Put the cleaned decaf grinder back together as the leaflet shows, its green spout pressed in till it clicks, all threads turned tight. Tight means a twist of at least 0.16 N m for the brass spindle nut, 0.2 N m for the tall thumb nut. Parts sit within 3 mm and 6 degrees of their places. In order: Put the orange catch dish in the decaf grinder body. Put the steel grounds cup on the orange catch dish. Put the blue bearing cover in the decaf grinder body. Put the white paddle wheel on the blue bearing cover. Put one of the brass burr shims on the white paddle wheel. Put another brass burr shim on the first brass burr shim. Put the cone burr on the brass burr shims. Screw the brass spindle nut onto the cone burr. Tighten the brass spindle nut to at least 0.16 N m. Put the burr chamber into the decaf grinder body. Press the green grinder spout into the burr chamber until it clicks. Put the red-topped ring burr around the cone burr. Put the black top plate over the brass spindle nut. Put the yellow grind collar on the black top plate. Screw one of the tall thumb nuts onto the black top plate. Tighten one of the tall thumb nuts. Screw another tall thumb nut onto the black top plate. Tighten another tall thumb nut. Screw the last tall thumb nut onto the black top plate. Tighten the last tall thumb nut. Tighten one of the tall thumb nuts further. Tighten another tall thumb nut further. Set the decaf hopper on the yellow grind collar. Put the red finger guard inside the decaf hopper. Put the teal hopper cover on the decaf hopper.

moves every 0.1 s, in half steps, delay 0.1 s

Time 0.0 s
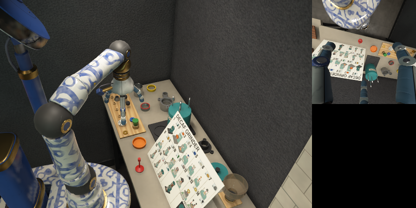C542 R470686452499600500492500600142t500418647i571541647m429541647e434633380

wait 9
R501502503
R502516511500502500500t500506500i495497500m505497500
R507534522500504500500t500512500i490494500m510494500
R510560533500508500500i490494500m510494500
R511580541501512498500t500509499i491495499m509495499
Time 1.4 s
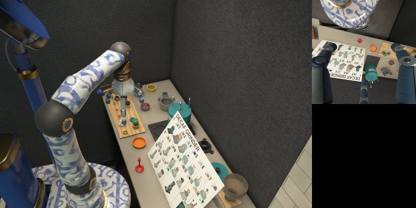C542 R471688453499600500493500600141t500421647i568539647m432539647e435633382

R512590544501516498500t500506500i491495500m509495500
R512594544503518499500t500506500i490495500m510495500
R511594541503518499500t500506500i490494500m510494500
R511594541503516499500t500507500i496498500m504498500
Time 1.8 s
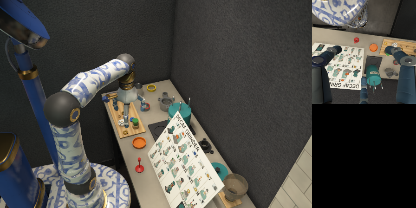C542 R473708463500600500505500600111t500434647i554531647m446531647e438633392

R511594541503516499500t500507500i496498500m504498500
R511596541503516499500t500508500i498498500m502498500
R511596541504518498500t500505500i487492499m513492499
R510596540504518498500t500498500i499499500m501499500
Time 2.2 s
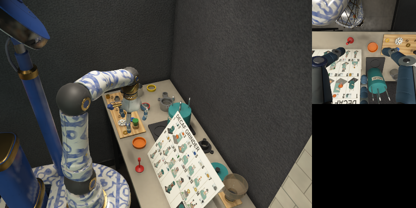C542 R476728472500600501517499599097t500443647i548528647m452528647e443634404

R511594538503518499500t500501500
R511596538503516499500i505503500m495503500
R512596539504516498500e520534578
R511596538504516498500
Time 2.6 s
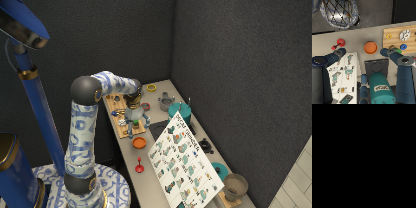C542 R478748480500600502529498596092t500445647i546526647m454526647e449639419

R509592537503516499500
R510586533503516499500
R506570523503512499500
R503550514
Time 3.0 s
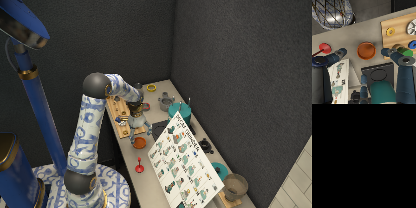C542 R480767488501600502540497591092t500446647i547527647m453527647e453648435

R503526507501502498500
hold
R500500500
hold
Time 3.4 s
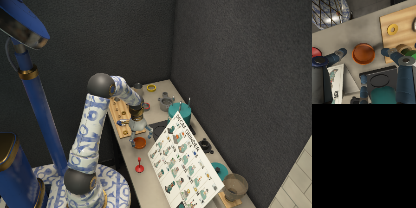C542 R481774490502600503543497590092t500446647i547527647m453527647e455652440

R500502500
R503510499
R506522499
R504530501
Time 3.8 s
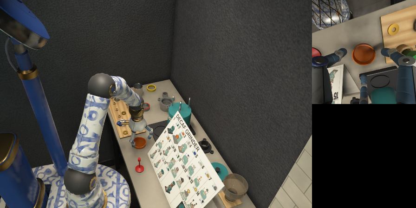C542 R481776490502600503543497590092t500446647i547527647m453527647e455652440

R500532500
R500530500
R500526500
R500516500
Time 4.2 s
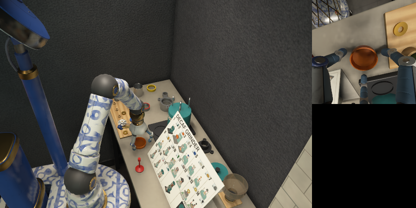C542 R482782490502600503543497590092t500446647i547527647m453527647e457656444

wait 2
Rt500503500i497499500m503499500
Rt500505500i496498500m504498500
Rt500505500i496497500m504498500
Rt500505500i496497500m504497500
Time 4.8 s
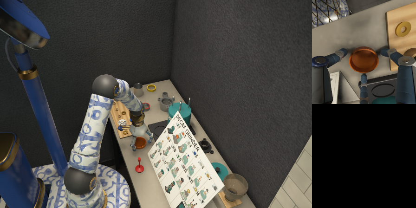C542 R481784490502600503543496590088t500448647i545526647m455526647e458657445

Rt500505500i496497500m504497500
Rt500505500i496498500m504497500
Rt500505498i495498499m504498499
Rt500505497i496498498m504498498
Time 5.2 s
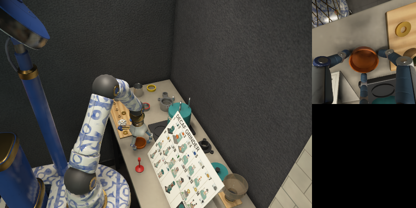C542 R481784490502600503543496590077t500454647i541523647m459523647e458657445

Rt500505495i496498496m504498496
Rt500503497i498498498m504498496
Rt500504501i493496500m507496500
Rt500509501i487492499m513493500
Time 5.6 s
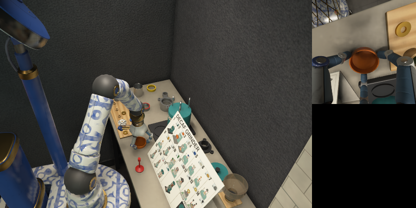C542 R481784490502600503543496590070t500458643i538522644m462522643e458657445

R500496500t500514499i481490497m517490498
R500480500500504500500m517490496
R503462502500508500500
R517440511503518499500m518491496
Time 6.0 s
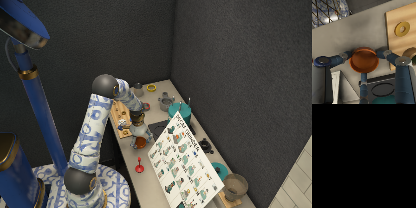C542 R481782490502600503544497590067t500459645i536521645m463521645e457656444

R534428520501528498500
R555438534501536498500
R572458547502538497500
R583486552502538497500
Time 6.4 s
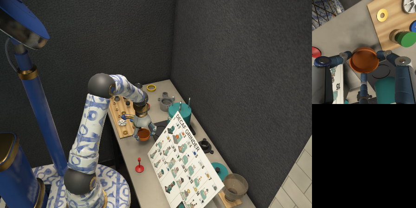C542 R488769494503600504560495580067t500459645i536521645m463521645e456652441

R583506552502536497500
R576522548504536498500
R566532541504534498500
R543538526501524498500
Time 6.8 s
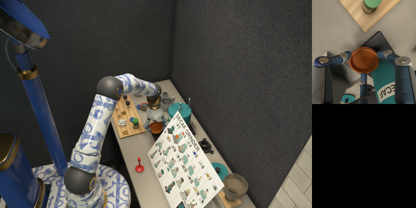C542 R505769506505600504579494561067t500459645i536521645m463521645e462662449

R523536513501512498500
R507522504
R502508501
hold
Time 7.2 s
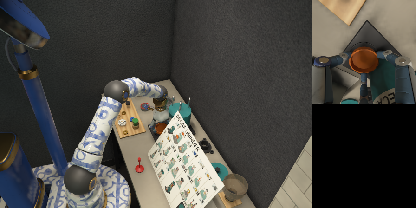C542 R511776509506600503586493551067t500459645i536521645m463521645e465670454

hold
R496508499t500511497i485491496m516491496
R494516498t500509498i487493497m513493497
R496516499t500508498i489494498m511494498
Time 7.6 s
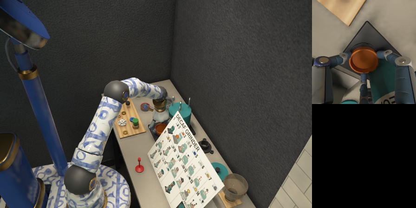C542 R511777509506600504585493551067t500459645i537521645m463521645e465670454

R498512499t500507498i491495498m510495498
Rt500506499i492496499m508496499e494504506
Rt500505499
Ri493496499m507496499
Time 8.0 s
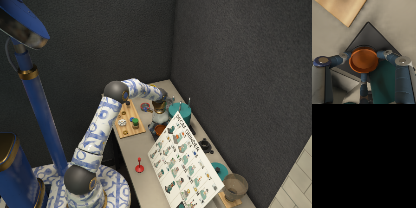C542 R510779509506600504585493551068t500459645i537521646m463521646e465671455

hold
Rt500503499i495497499m505497499
Rt500501500i498499500m502499500
R500498500t500500501i500500501m500500501
R500496500t500499502i501501501m499501501
R500490500t500498502i502501501m498501501
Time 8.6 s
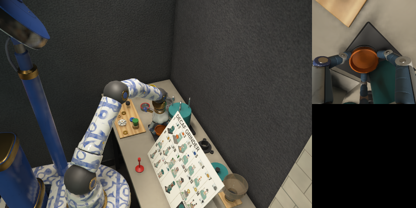C542 R510779509506600504585493551070t500458645i538522646m462522646e464671455

R498476499t500497501i502501500m498501500
R491462496t500495500i504502500m496502500
R467454488i503502500m497502500
R446460481
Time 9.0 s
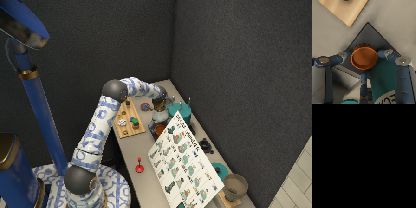C542 R510775509506600504585493551076t500455647i540523647m460523647e463668453

R447486479500500500500t500498500
R461512484
R478516493
hold
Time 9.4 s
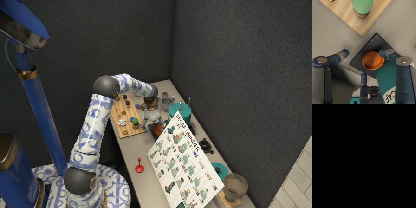C542 R500771505507600504585492551081t500451647i542524647m458524647e457661450

hold
hold
hold
R501490498e498490499
R501472498e498474499
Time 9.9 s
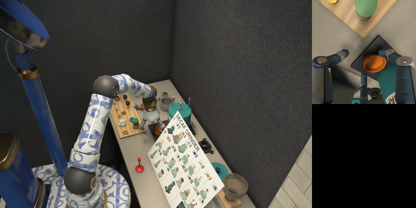C542 R499772505506600504585492551081t500451647i542524647m458524647e457661450

R500458500e498460499
R500452500e498456499
R500456500e500456500
R500468500e501464503
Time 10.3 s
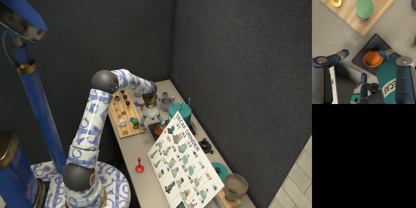C542 R499764505506600504585492551081t500451647i542524647m458524647e456654450

R500486500e501480503
hold
hold
hold
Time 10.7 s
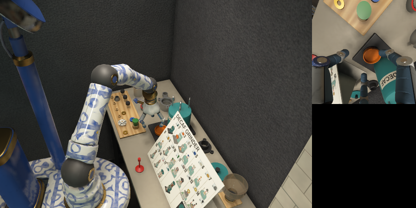C542 R499760505506600504585492551081t500451647i542524647m458524647e456649450

hold
hold
B499503500
B498508500
B497514500
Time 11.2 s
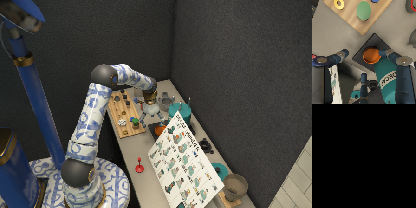C542 R499760505506600504585492551081t500451647i542524647m458524647e456649450

B496519500
B494524500
B493529500
B493533500
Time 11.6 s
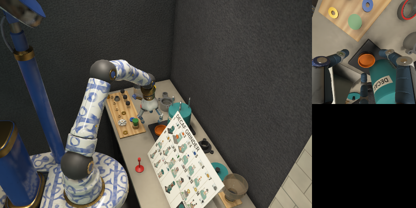C542 R496760513506600504585492551081t500451647i542524647m458524647e454649458

B492536500
B491538499
B491540499
B491540500
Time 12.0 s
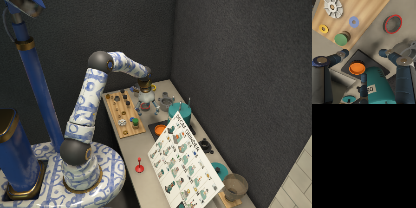C542 R491760529507600504586492551081t500451647i542524647m458524647e450649472

B491540500
B491538500
B492536500
B493533500
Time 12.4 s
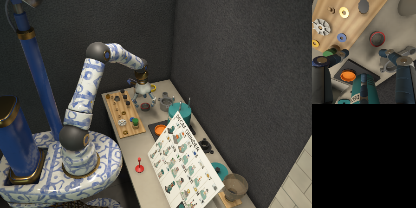C542 R486760546507600504586492551081t500451647i542524647m458524647e445649489

B493530500
B494526500
B495521500
B497516500
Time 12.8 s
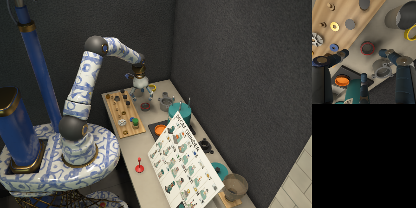C542 R483760558507600504586492551081t500451647i542524647m458524647e441649501

B498510500
hold
hold
hold
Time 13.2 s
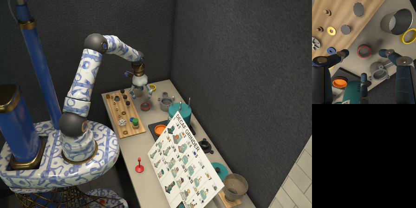C542 R482760561507600504586492551081t500451647i542524647m458524647e440649506

R496488521499500502500
R488476547498500503500
R483480577498500503500
R477496597497500505500
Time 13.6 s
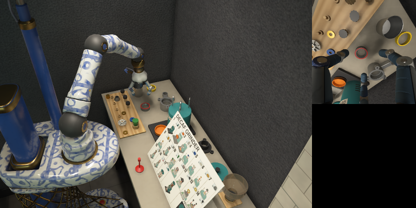C542 R480757567505600503586494551081t500451647i542524647m458524647e439651507

R477510604497500505500
R478520598498500506500
R483528573499500504500
R489530546501500503500
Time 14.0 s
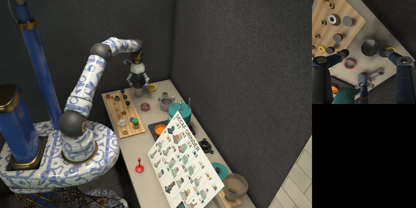C542 R476759588501600500586499551081t500451647i542524647m458524647e441668518

R493520522
hold
R500500500
hold
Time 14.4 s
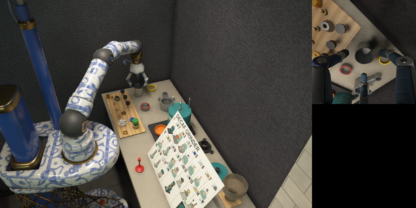C542 R474763592500600500586500551081t500451647i542524647m458524647e442676522

R500500500
R503510499
R503522499
R503534499
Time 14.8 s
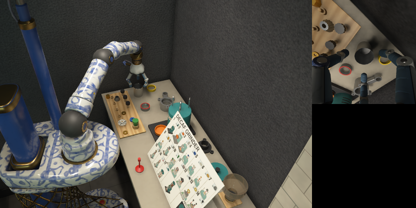C542 R475764592500600500586500551081t500451647i542524647m458524647e442677522

R502540501
R500540500
R500534500
R501520498
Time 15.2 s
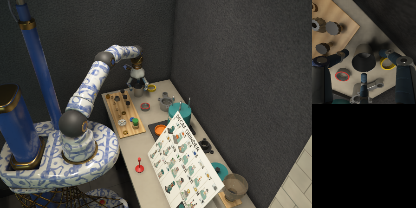C542 R475772592500600500586500551081t500451647i542524647m458524647e443681523

R501508498
hold
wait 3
Rt500505500i496498499m504498499
hold
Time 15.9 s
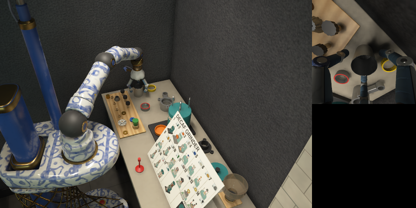C542 R475774592500600500586500551081t500451647i542524647m458524647e443682523

Rt500505499i496497499m504498499
Rt500505496i496497497m504497497
Rt500505495i494497494m505497494
Rt500505494m505497494
